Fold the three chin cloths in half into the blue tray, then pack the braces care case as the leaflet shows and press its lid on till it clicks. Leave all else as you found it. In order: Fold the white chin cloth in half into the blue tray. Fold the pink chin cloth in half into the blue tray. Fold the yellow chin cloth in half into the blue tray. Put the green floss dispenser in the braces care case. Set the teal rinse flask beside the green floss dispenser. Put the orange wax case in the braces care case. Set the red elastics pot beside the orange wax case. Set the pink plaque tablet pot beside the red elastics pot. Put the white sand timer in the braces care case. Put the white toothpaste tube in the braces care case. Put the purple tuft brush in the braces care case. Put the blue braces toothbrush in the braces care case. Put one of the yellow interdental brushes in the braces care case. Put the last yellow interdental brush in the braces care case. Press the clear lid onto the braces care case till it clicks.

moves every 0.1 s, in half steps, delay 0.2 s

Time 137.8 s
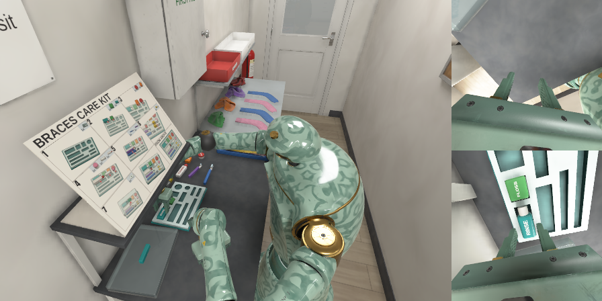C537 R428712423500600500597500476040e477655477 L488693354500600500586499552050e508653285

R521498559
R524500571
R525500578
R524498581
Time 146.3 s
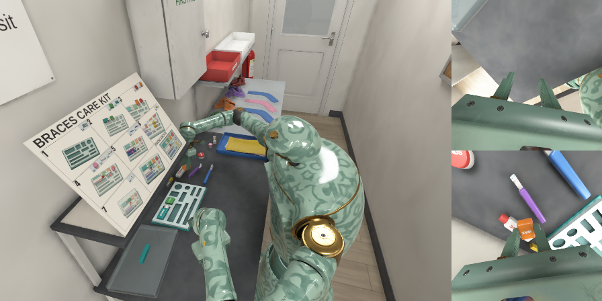C537 R445710491488599492555500417029e515654529 L488693354500600500586500552050e508653285

R493500461500534500500
R493500461500536500500
R493502461500534500500
R493502461500534500500
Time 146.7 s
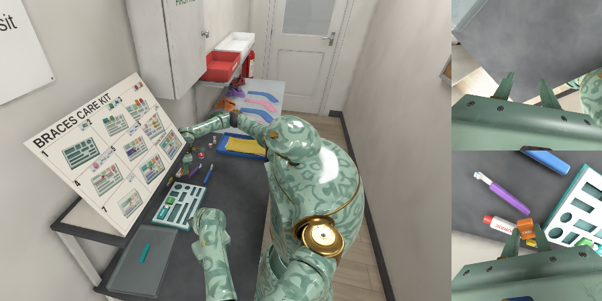C537 R443710482487599496531500405029e510656526 L488693354500600500586500552050e508653285

R493502459500534500500
R492504457500536500500
R490504453500534500500
R489502449500530500500
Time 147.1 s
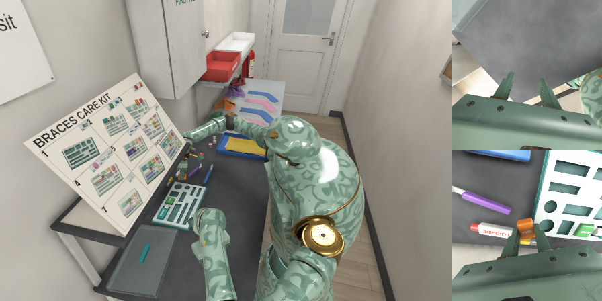C537 R442711473486599499505500400029e503658521 L488693354500600500586500552050e508653285

R486502444500526500500
R485504442500522500500
R486504444502516500500
R486502454502510502500
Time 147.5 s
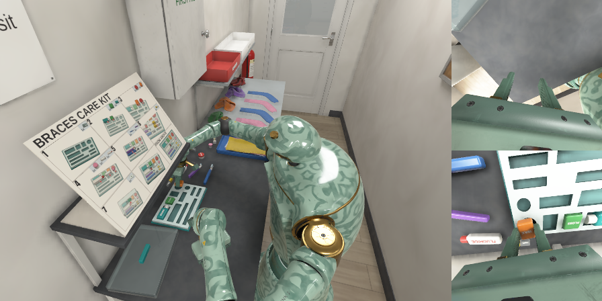C537 R439712462487599502483500401029e495660512 L488693354500600500586500552050e508653285

R490500465500508502500
R496500480
hold
hold
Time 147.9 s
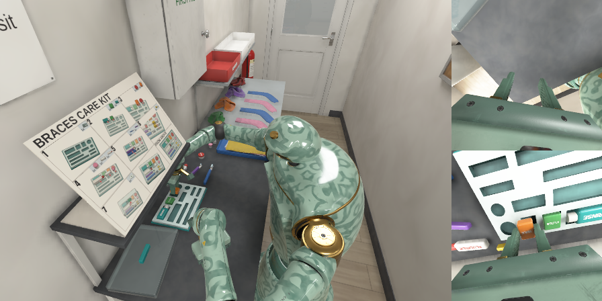C537 R436712453487599504475501403029e490661505 L488693354500600500586500552050e508653285

hold
R500500500
R498504500500500498500
R496506501
R498504500
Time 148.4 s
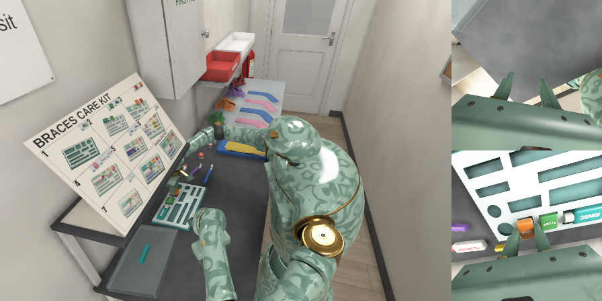C537 R436713452486599504475501403029e490661505 L488693354500600500586499552050e508653285

R500504500
R502504500
R502504500
R502504500
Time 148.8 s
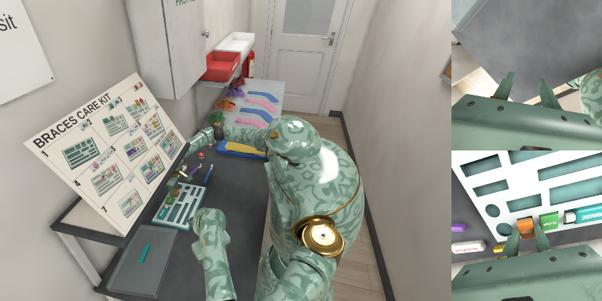C537 R435714452487599504475501403029e490662505 L488693354500600500586499552050e508653285

R500506500
R500506500
R500504502
R502504502
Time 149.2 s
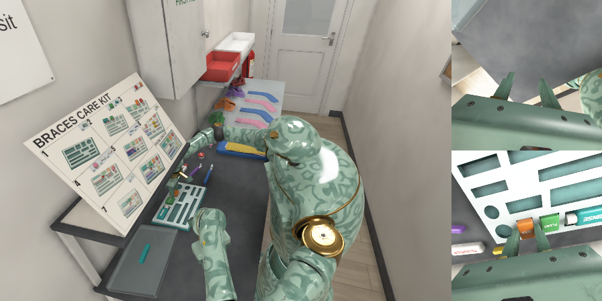C537 R435716452487599504475501403029e490662505 L488693354500600500586499552050e508653285

R502504500
R500506500
R500498500
hold
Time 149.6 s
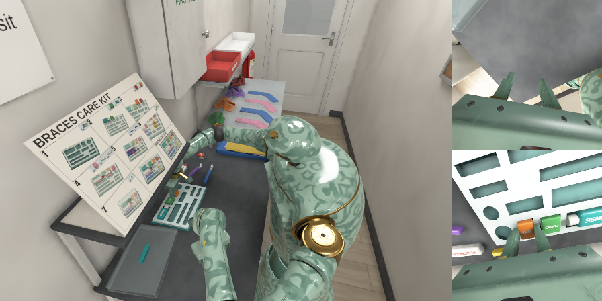C537 R435716453487599504475501403029e490663505 L488693354500600500586500552050e508653285

hold
hold
hold
hold
R502500500500500500505
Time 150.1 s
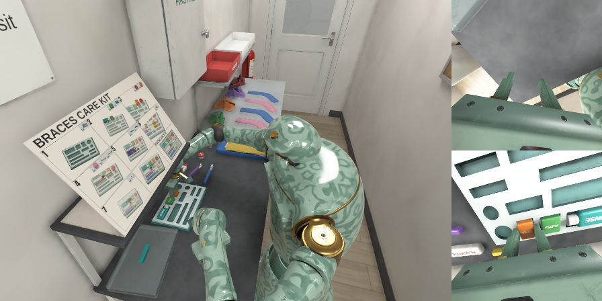C537 R435716453487599504475501403029e490663505 L488693354500600500586499552050e508653285

hold
hold
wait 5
R500490500
R500480500
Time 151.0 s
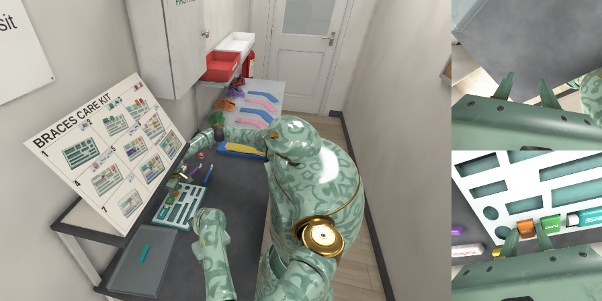C537 R435716453487599504475501403034e490663505 L488693354500600500586499552050e508653285

R500474500
R502476500
R502486500
hold
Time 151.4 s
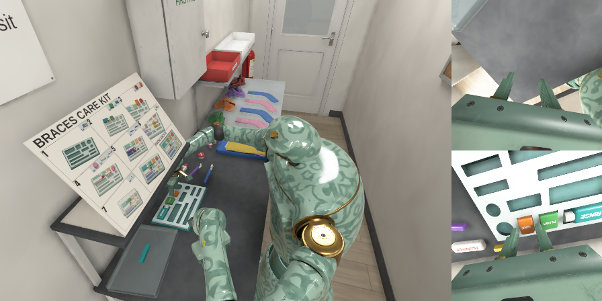C537 R435712452487599504475501403034e490660505 L488693354500600500586499552050e508653285

R500498502
hold
R502498502500500500519
R507498513500498500500
R510498528500494502500
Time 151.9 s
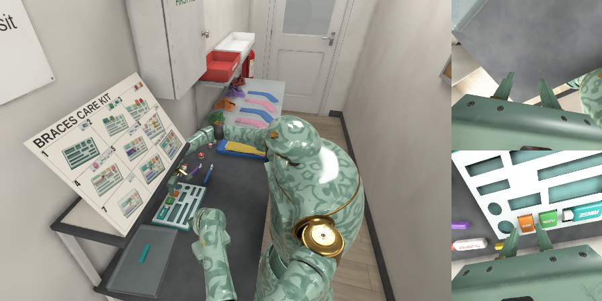C537 R435711453487599504475501403053e490660505 L488693354500600500586499552050e508653285

R517498548500490502500
R523496558500486500500
R527496566498484500500
R525496566498482500500
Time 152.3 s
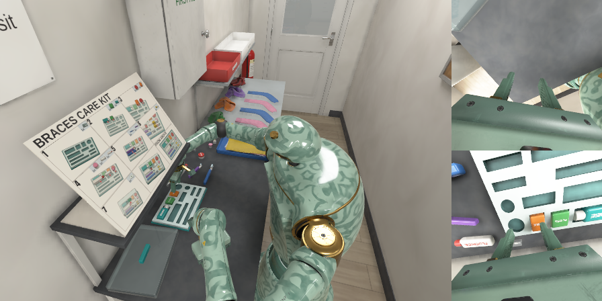C537 R439711462486599503482501402053e496659513 L488693354500600500586499552050e508653285

R524496562500476498500
R522496554501468496500
R523496550503464495500
R521496547501462496500
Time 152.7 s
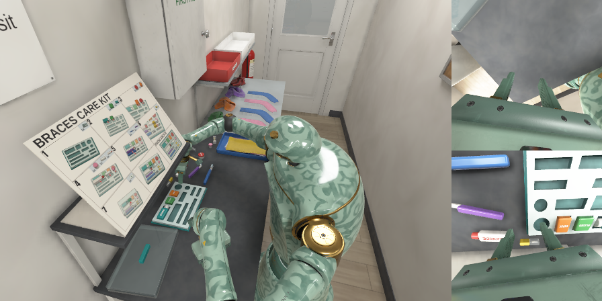C537 R444710475487599500501500400053e506657523 L488693354500600500586499552050e508653285

R520494543501464496500
R519494541501464496500
R517494539501462496500
R517494539502462498500
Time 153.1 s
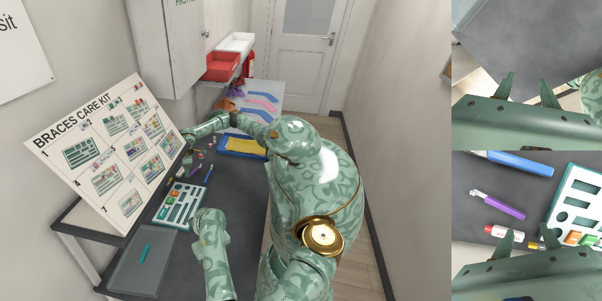C537 R448709485490600498528501404053e513655528 L488693354500600500586499552050e508653285

R517496539502464498500
R517496541501464496500
R516496544501464496500
R514496546501464496500
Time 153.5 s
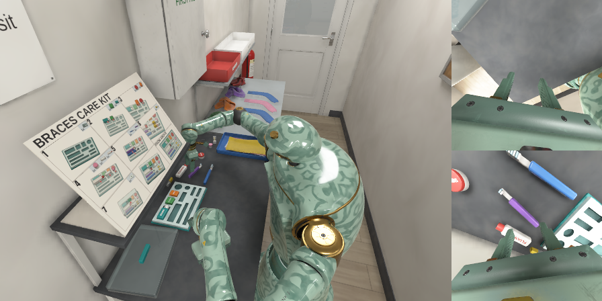C537 R451709494494600497554501416053e518653531 L488693354500600500586499552050e508653285

R515496548503462497500
R517496548503462497500
R517496549503464497500
R515496550504464499500
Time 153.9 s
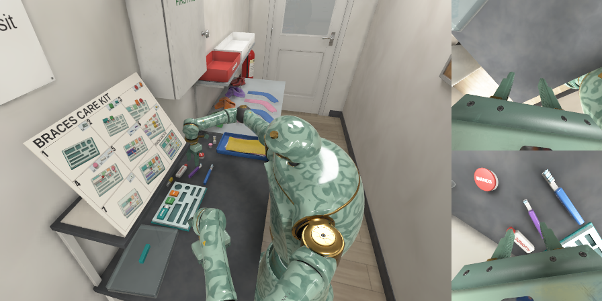C537 R455708504497600497575500434053e523651534 L488693354500600500586499552050e508653285

R513498550502462500500
R514498552502462498500
R515498548503466497500
R513498542504470499500
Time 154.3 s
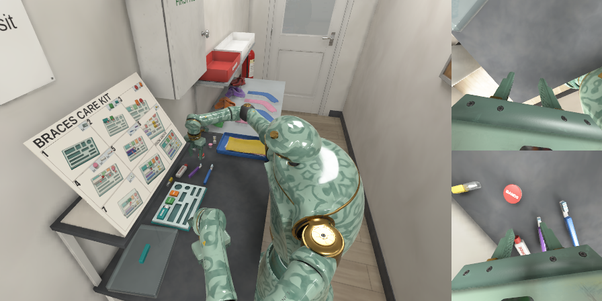C537 R458708515499600498591500458053e528650536 L488693354500600500586499552050e508653285

R509498533502476500500
R508498525502484500500
R505498513502492500500
hold
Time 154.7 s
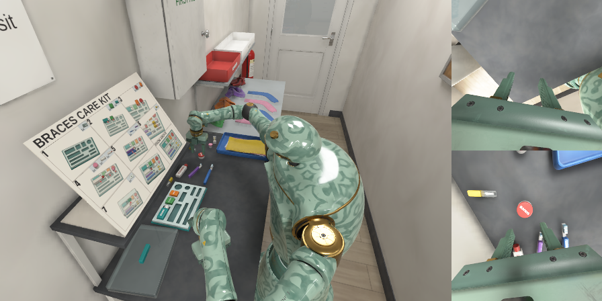C537 R460707523500600500597500475053e531650537 L488693354500600500586499552050e508653285

R500500500
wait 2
R503500503
R504502507
R506504509
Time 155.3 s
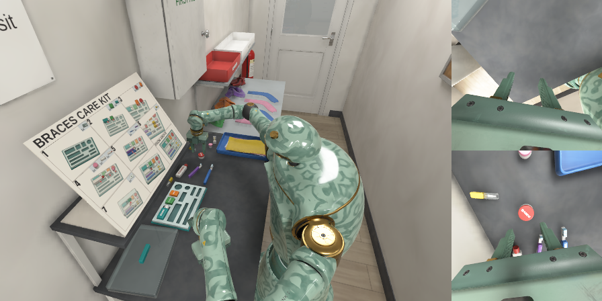C537 R460708523500600500597500476053e531650537 L488693354500600500586499552050e508653285

R506506509
R506506509
R504506507
R504506507
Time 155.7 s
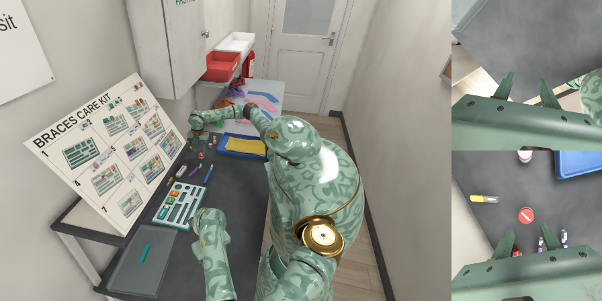C537 R461709525500600500597500476053e533650537 L488693354500600500586499552050e508653285

R504506507
R506506509498500500500
R506506507
R503508505
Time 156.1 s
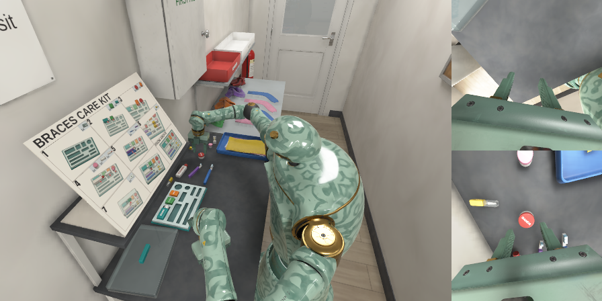C537 R461710527500600500597500476053e534650537 L488693354500600500586499552050e508653285

R503508505
R503508505
R503510503
R502510502
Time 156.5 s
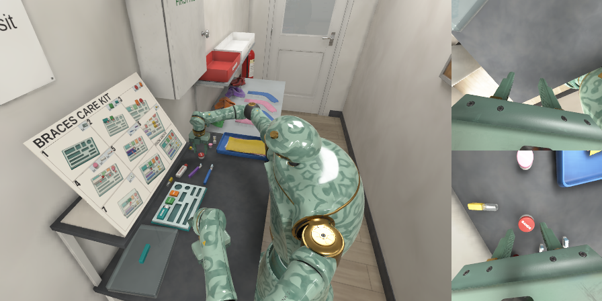C537 R462712529500600500597500476053e534650537 L488693354500600500586499552050e508653285

R502510502
R502510502
R500510500
R500510500
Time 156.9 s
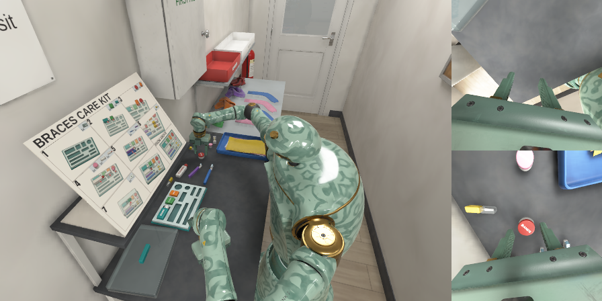C537 R463715529500600500597500476053e534651537 L488693354500600500586499552050e508653285

R500510500
R500510500
R502510500
R502508500
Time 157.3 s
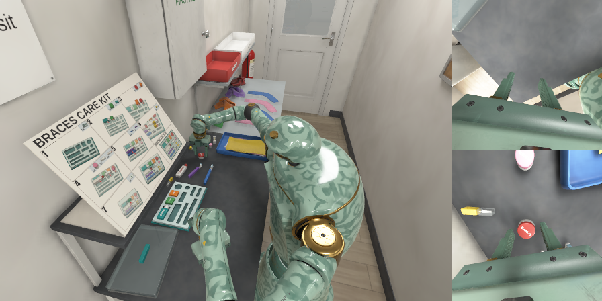C537 R462717529500600500597500476053e534651537 L488693354500600500586499552050e508653285

hold
hold
hold
R500500500500500500497
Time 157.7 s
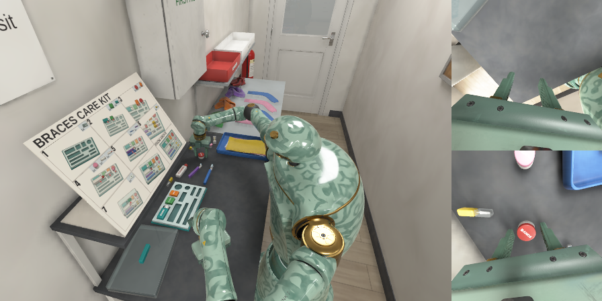C537 R462719529500600500597500476053e534651537 L488693354500600500586499552050e508653285

hold
R502500500500500500497
R502498500
R502498500500500500497
hold
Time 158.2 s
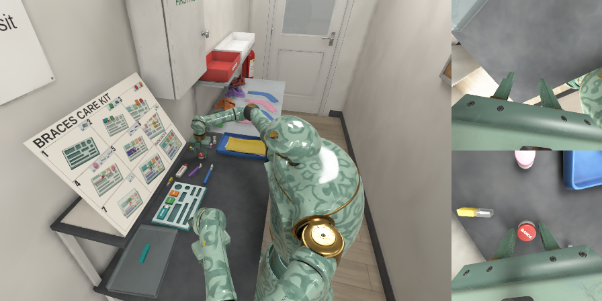C537 R463719529500600500597500476047e534651537 L488693354500600500586499552050e508653285

R500498500500500500497
hold
R500500500500500500497
hold
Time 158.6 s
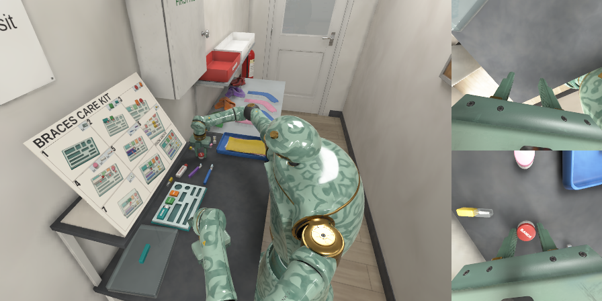C537 R462719529500600500597500476041e534651537 L488693354500600500586499552050e508653285

R502500500500500500497
R502498500
R502498500500500500497
hold
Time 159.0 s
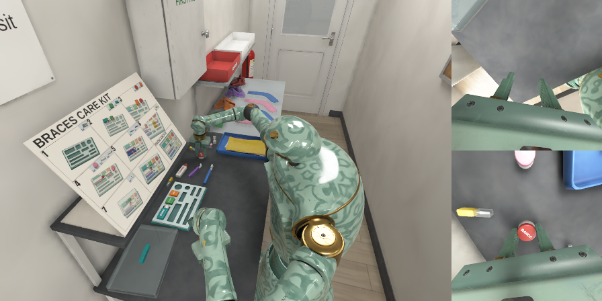C537 R462719529500600500597500476035e534651537 L488693354500600500586499552050e508653285

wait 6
R500484498
R499468494
R497460488
R494460483
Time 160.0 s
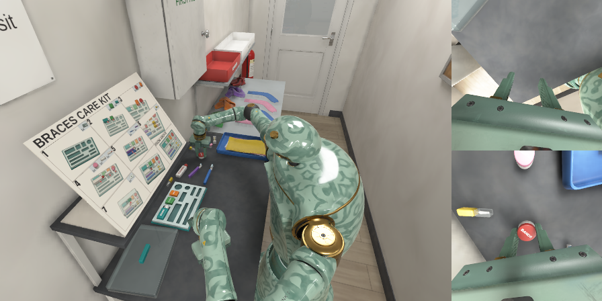C537 R462716528500600500597500476035e534651537 L488693354500600500586499552050e508653285

R491476469
R486490456
R481498443502500500500
R479498431
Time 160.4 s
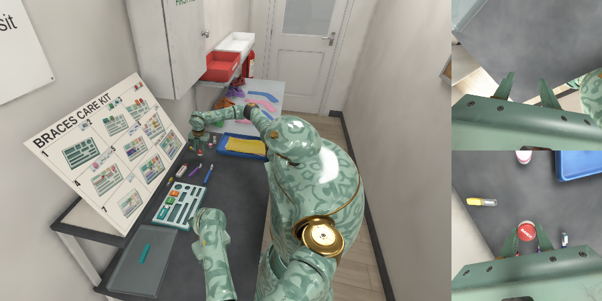C537 R461710523500600500597500476035e531651537 L488693354500600500586500552050e508653285

R477498425
R476498419e455500481
R474500418e448498477
R474498420
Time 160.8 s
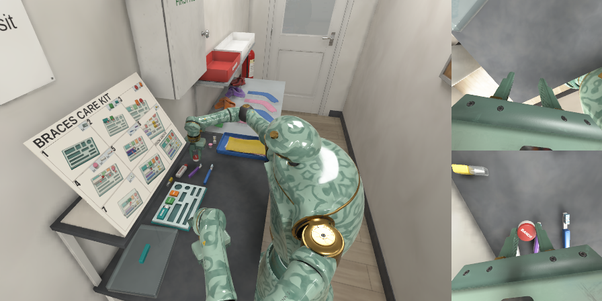C537 R456710508500600501597500476035e522652533 L488693354500600500586500552050e508653285

R475500424498502500500
R476500428
R475504432
R473506432
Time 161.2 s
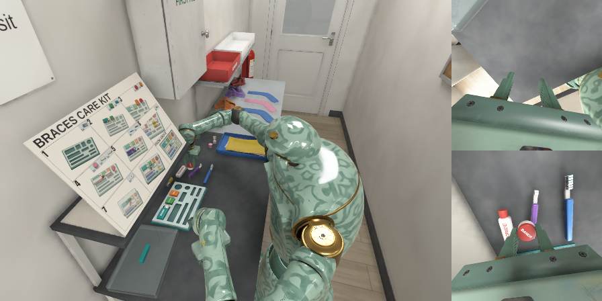C537 R450710491500600500597500475035e511652527 L488693354500600500586500552050e508653285

R473506432
R473506434500500502500
R476506438
R480506445
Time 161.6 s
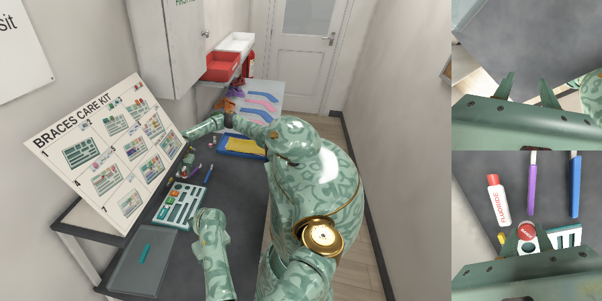C537 R444712476500600500597500475035e500654519 L488693354500600500586500552050e508653285

R485504458
R489502470
R495500485
hold
